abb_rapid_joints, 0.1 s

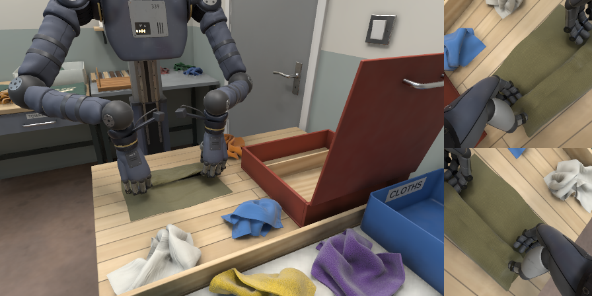R joints 38 31 -58 90 50 -83 37, 452 -136 846, -57 -1 -82, 81 18 -56, 28, tips 15 27 125, 21 72 126, 4 68 126, -13 72 122, -29 73 110. L joints 30 15 -45 86 35 -93 35, 451 66 845, -57 0 -82, -81 17 56, 29, tips 16 -27 124, 22 -72 125, 4 -72 125, -13 -72 122, -28 -74 110. Torso joints 809. Base. Camera 1165 -195 1304, -81 37 -46, 41 91 1
T_ROB_R: MoveAbsJ [37.6,31.1,-57.7,89.6,50.1,-83.3,37.4], vmax, fine, tool0;
T_ROB_R: g_MoveTo 27.7;
T_ROB_R: Set_thumb [15.5,27.2,124.8];
T_ROB_R: Set_index [21.4,71.7,125.8];
T_ROB_R: Set_middle [4.1,68.2,125.8];
T_ROB_R: Set_ring [-13.3,71.5,122.1];
T_ROB_R: Set_little [-28.7,72.6,110.0];
T_ROB_L: MoveAbsJ [30.0,15.4,-45.2,86.4,34.7,-92.7,34.8], vmax, fine, tool0;
T_ROB_L: g_MoveTo 29.3;
T_ROB_L: Set_thumb [15.8,-27.3,124.2];
T_ROB_L: Set_index [21.8,-71.6,124.9];
T_ROB_L: Set_middle [3.9,-71.8,124.9];
T_ROB_L: Set_ring [-13.4,-71.5,122.1];
T_ROB_L: Set_little [-27.7,-73.9,110.0];
Set_torso [808.9];
Set_base [0.0,0.0,0.0];

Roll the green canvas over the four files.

T_ROB_R: MoveAbsJ [37.4,31.6,-57.6,90.9,49.2,-82.8,38.0], vmax, fine, tool0;
T_ROB_R: g_MoveTo 41.3;
T_ROB_R: Set_thumb [15.4,19.2,123.8];
T_ROB_R: Set_index [21.4,74.6,124.8];
T_ROB_R: Set_middle [4.1,74.2,124.8];
T_ROB_R: Set_ring [-13.0,74.9,121.3];
T_ROB_R: Set_little [-28.2,77.1,109.4];
T_ROB_L: MoveAbsJ [29.9,15.8,-45.3,87.7,33.9,-92.4,35.3], vmax, fine, tool0;
T_ROB_L: g_MoveTo 43.0;
T_ROB_L: Set_thumb [14.8,-18.3,124.2];
T_ROB_L: Set_index [20.8,-74.6,124.9];
T_ROB_L: Set_middle [3.9,-74.8,124.9];
T_ROB_L: Set_ring [-12.4,-74.9,122.0];
T_ROB_L: Set_little [-27.7,-76.9,109.0];
Set_base [0.1,0.0,0.0];
